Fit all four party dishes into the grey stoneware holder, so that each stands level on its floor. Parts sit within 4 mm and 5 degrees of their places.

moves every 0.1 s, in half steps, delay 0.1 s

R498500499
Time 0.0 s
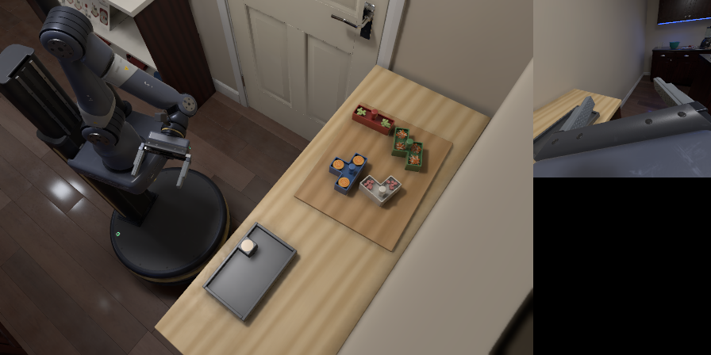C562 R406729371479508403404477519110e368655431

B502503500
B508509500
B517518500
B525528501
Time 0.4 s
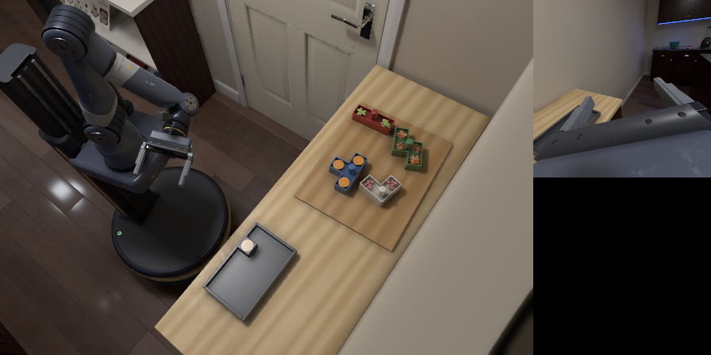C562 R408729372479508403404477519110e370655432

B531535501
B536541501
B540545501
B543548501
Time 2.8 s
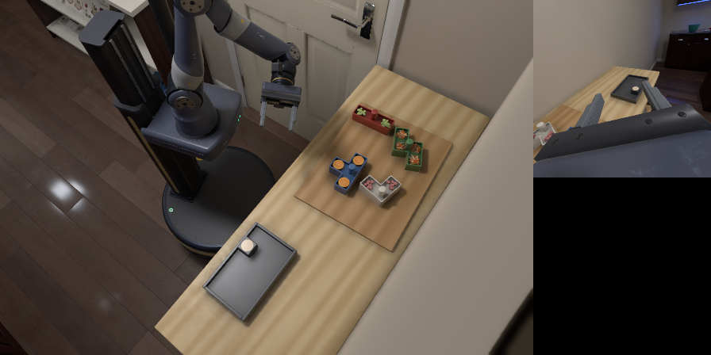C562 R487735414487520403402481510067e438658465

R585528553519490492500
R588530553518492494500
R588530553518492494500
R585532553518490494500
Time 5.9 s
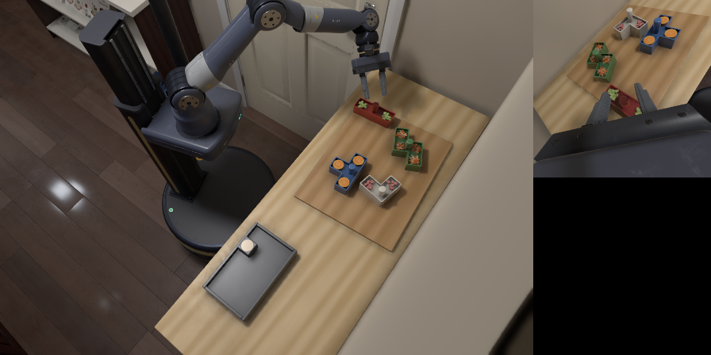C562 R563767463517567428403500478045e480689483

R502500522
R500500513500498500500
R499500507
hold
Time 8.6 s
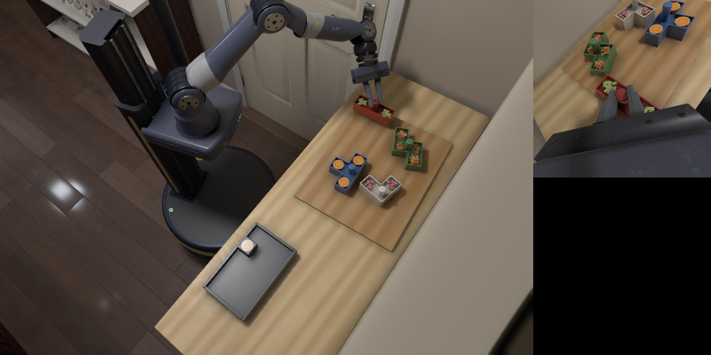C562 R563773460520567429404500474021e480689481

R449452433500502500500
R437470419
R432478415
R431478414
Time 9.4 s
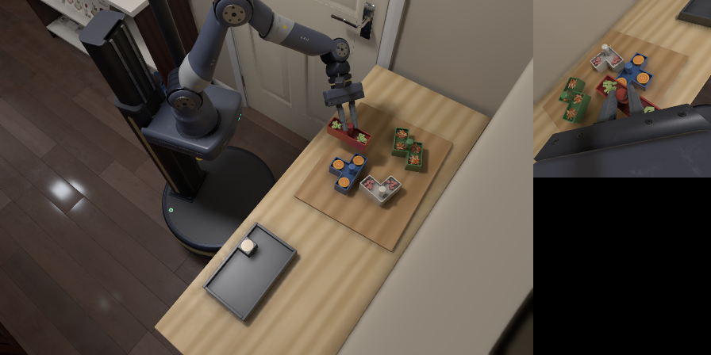C562 R538762427519567429403500474021e461669466

R428488414499502502500
R428494414
R431500414
R431502414500502500500
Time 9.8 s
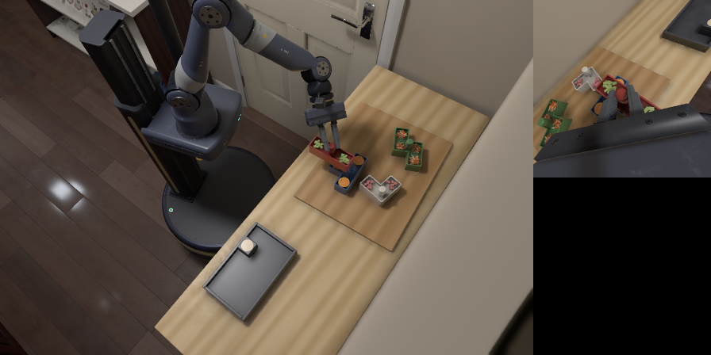C562 R523760408518567428403500475021e451663458

R429502412
R429504412500502500500
R431504416
R431504416499502502500
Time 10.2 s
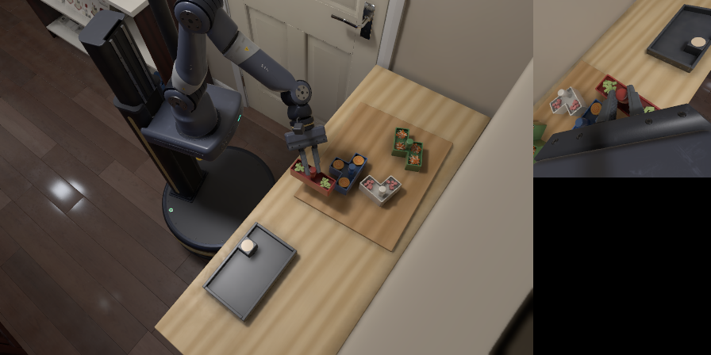C562 R506761386518568428403500476021e441660450

R431506416
R432506415500502500500
R431504414
R431504414
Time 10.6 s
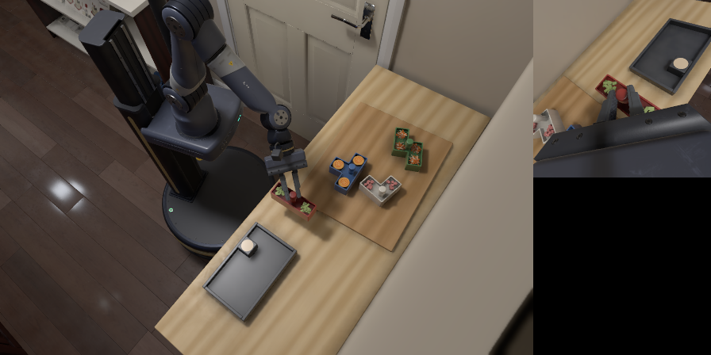C562 R493763370517568428403500477021e437659445

R431506416497502500500
R436506420
R449508436
R464512453500502500500
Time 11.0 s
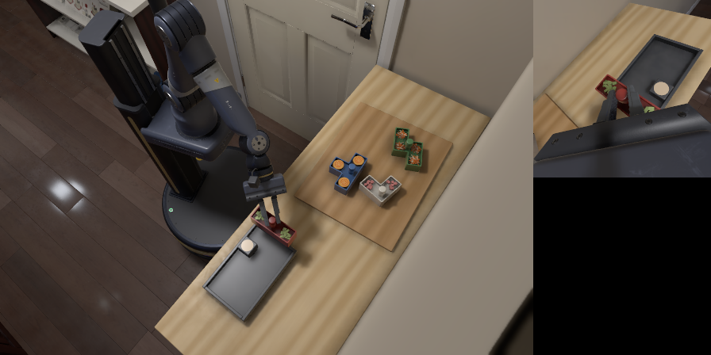C562 R479765352517567428403500478021e433660437

R478514472
R490514487
R497508495
R498504499
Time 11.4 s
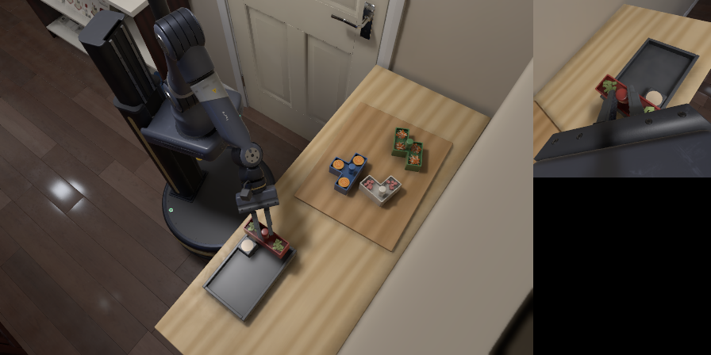C562 R475768346516567428402500478021e433662431

hold
hold
R499498502
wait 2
R503502500
R507504498503500500500
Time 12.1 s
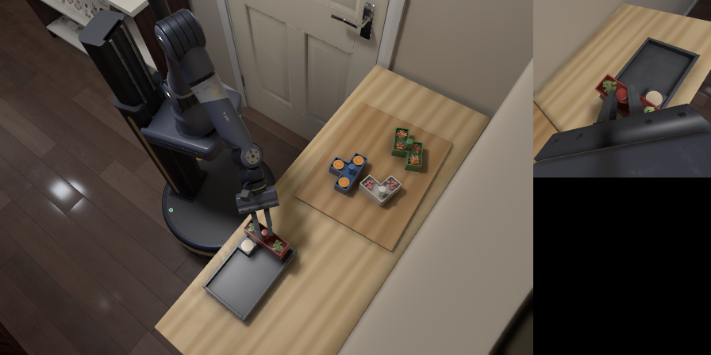C562 R475769346516567428402500479021e434662431

R507504498
R504504498
R500508500
R499512502
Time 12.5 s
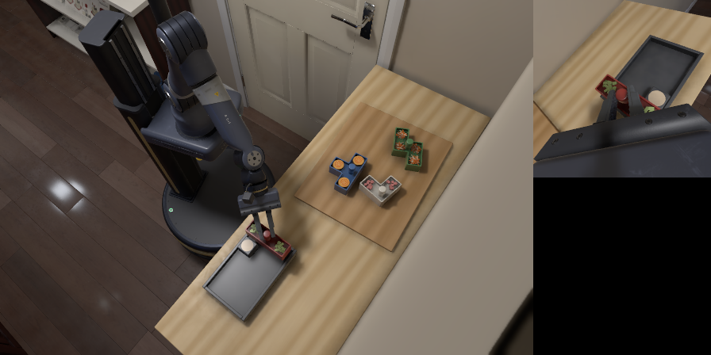C562 R476770345516568429402501479021e435663429

R499516502
R500518500
R500518500
R499518502
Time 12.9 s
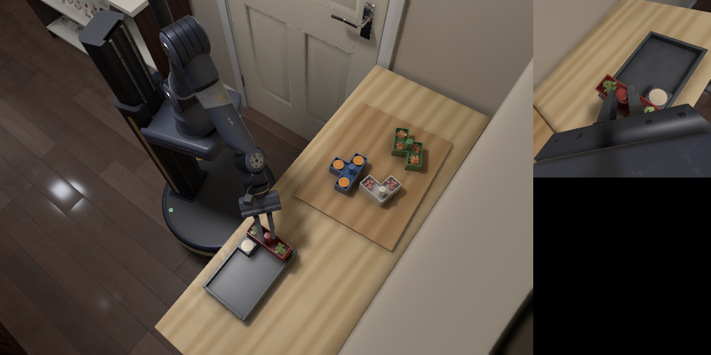C562 R476774345516568429402501479021e437665427

R500516503
R500514503
R500510503
R499506502
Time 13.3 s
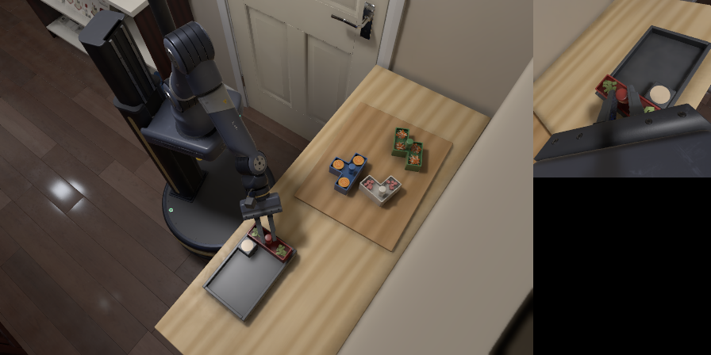C562 R476778345516568429402501479021e439666425

hold
hold
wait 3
R500500503
hold
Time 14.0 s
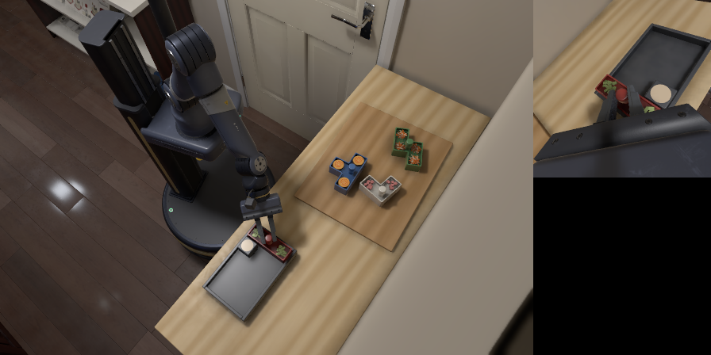C562 R476779346516568429402501479021e439667424

hold
hold
R500502503501500498519
hold
hold
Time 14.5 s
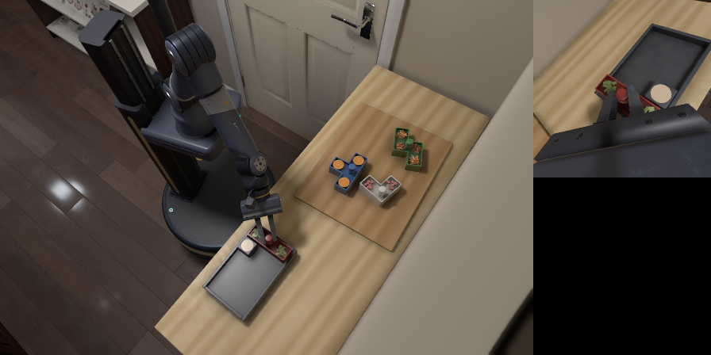C562 R476779346516568429402501479021e439667424

hold
hold
R499500502
hold
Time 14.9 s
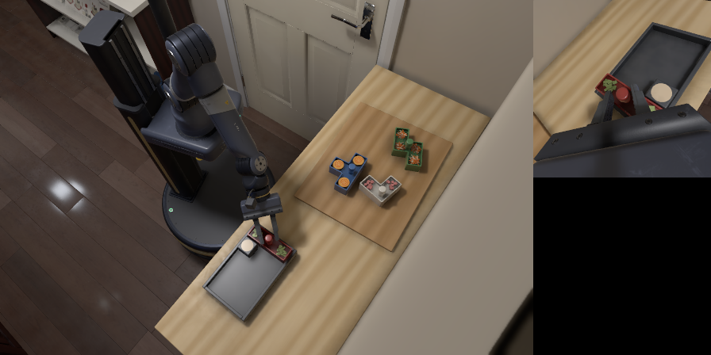C562 R477779346516568429402501479038e439667424

hold
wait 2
R499478502500500500506
R502456504498498499500
R515438517498490499500
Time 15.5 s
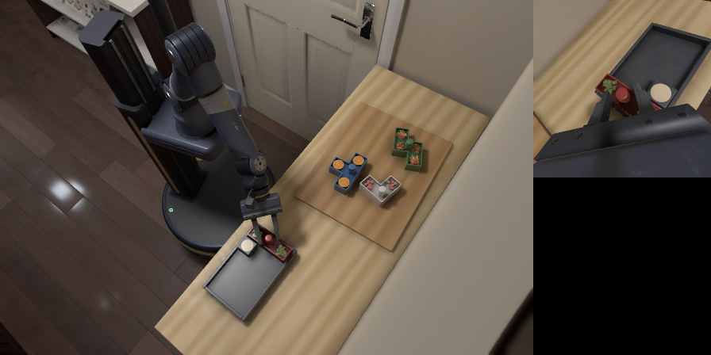C562 R477778346516568429402501479046e438666425

R531434535497478500500
R555454559500462503500
R574480580505448504500
R582494589505442504500
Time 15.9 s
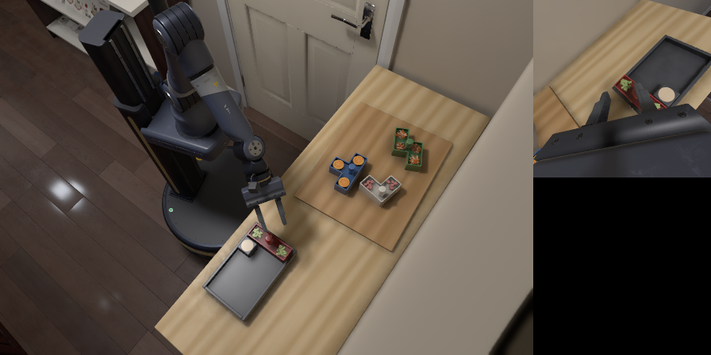C562 R484765354528568432407501463046e432660435

R584496593505440504500
R582500589504442501500
R582504589501442498500
R582506589500442497500
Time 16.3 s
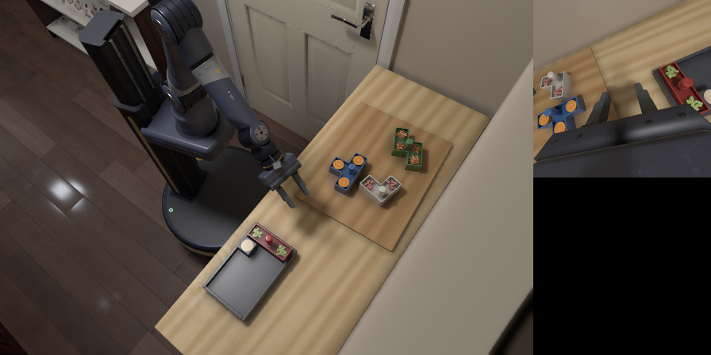C562 R502764373552570452432500427046e432658441

R582506589498442496500
R578510588498444496500
R573512582498446493500
R559512568499456494500
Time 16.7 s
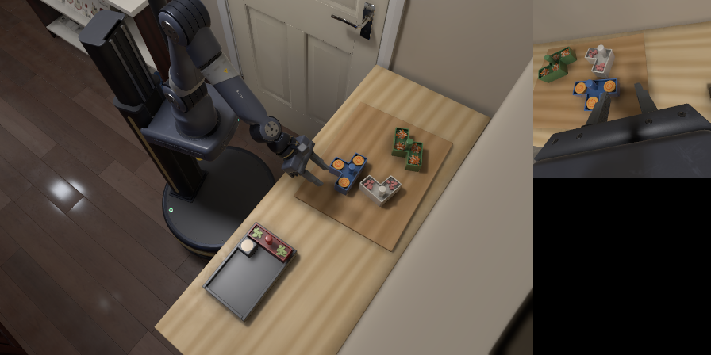C562 R522766395571568480472500404046e439661440

R544510551500466497500
R529508534501478498500
R518504519500486500500
R508500512500492500500
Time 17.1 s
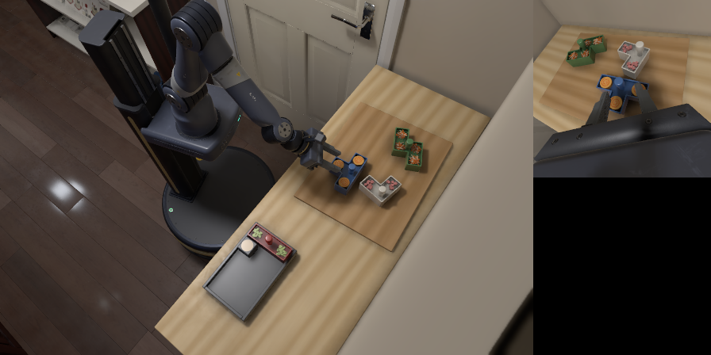C562 R530768404575566495493500400046e443663438

R503500505
R502500501
hold
hold
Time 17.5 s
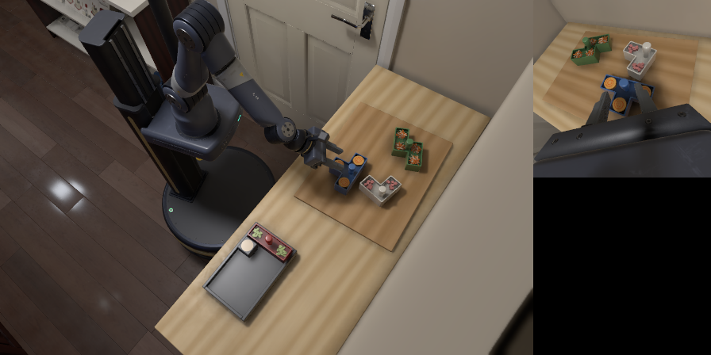C562 R532768405575566497497500400046e444663438

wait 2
R515514497500498500500
R532528492
R540538491
R539540493500500500492
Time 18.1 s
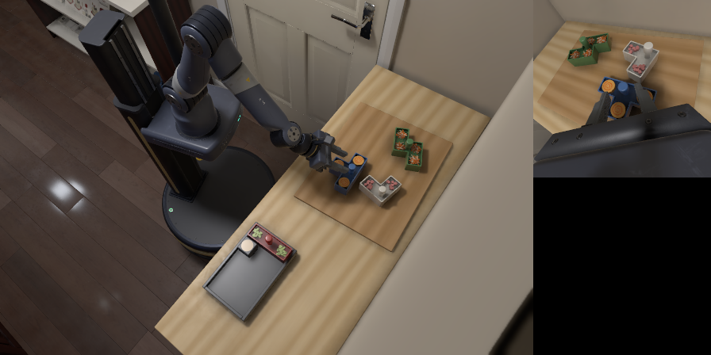C562 R536772404575566498498500400046e448666436

R530532498
R518522499
hold
hold
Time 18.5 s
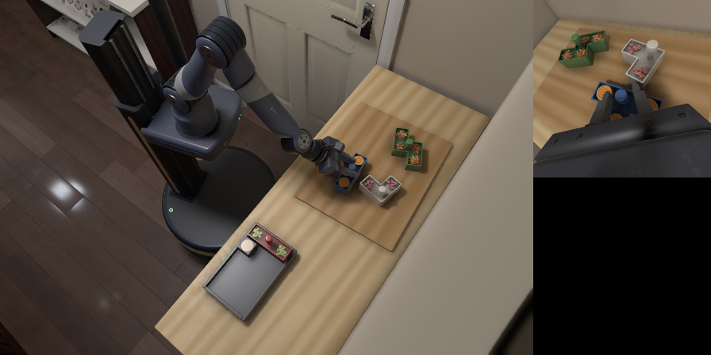C562 R542779404575567498498500400038e455671433

hold
R497498500500500500462
hold
hold
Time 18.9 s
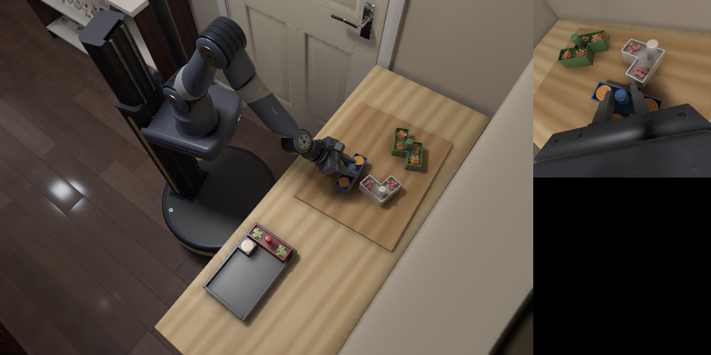C562 R542779404575567498497500400027e456671432

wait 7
R498498499
hold
hold
R498478499
R495456496
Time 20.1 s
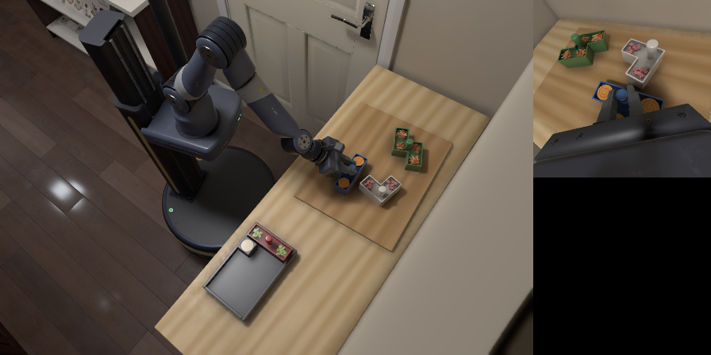C562 R542779404575567498498500400021e456671432

R482442481500502497500
R464440461498502496500
R445454441498502499500
R432472428502502501500
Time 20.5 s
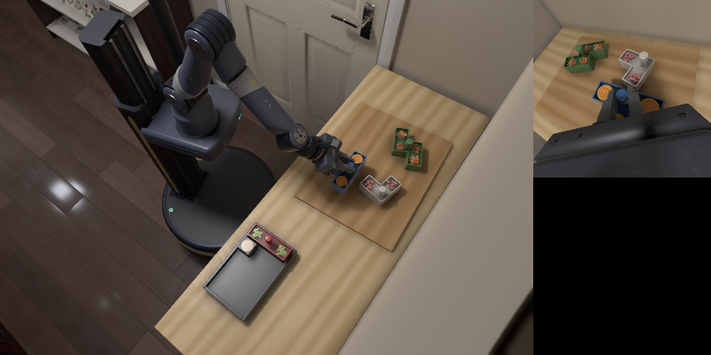C562 R539769399575566497497500400021e448666434

R429484422502502501500
R429484420
R429484420
R429484420
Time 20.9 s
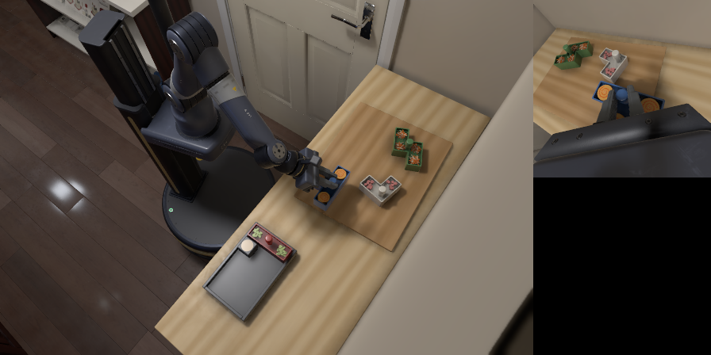C562 R524764383575566497496500400021e439664429

R427486421
R429484422500502500500
R429484422
R429486422
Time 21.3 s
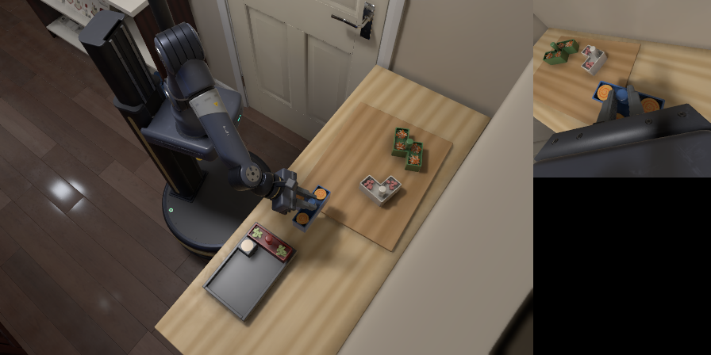C562 R508761365575566497495500400021e432665423

R430488421500502500500
R430490421
R429494422499502502500
R427498421
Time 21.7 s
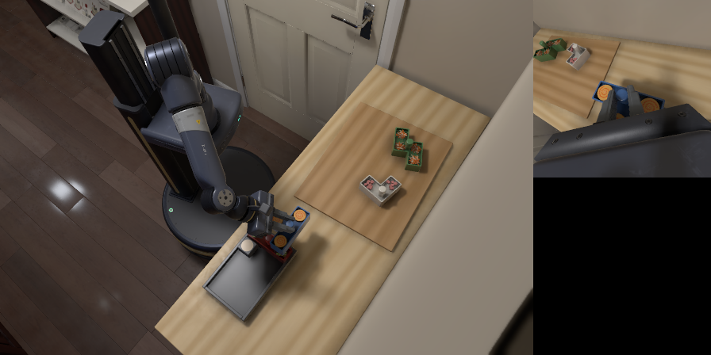C562 R493759348575566496495501400021e426668415

R427500421500502500500
R427502421
R432512428
R437522434500502500500
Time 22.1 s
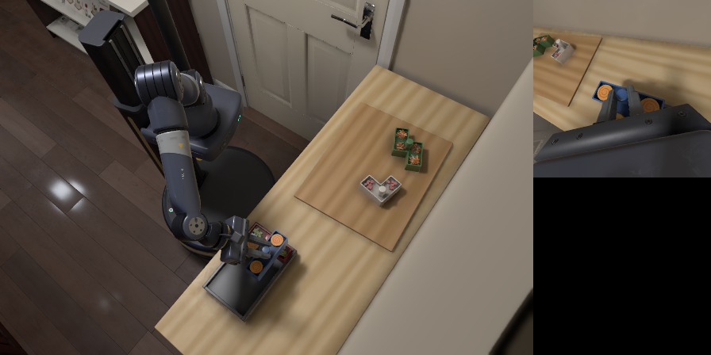C562 R477759330574567496494500400021e420675404

R452530448
R469530465
R482524481
R491516492
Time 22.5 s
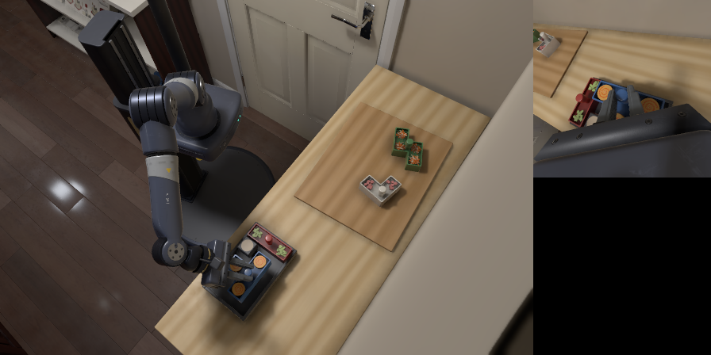C562 R466766318574567495493501400021e416683395

R497508500
R499502502
R499500502
hold
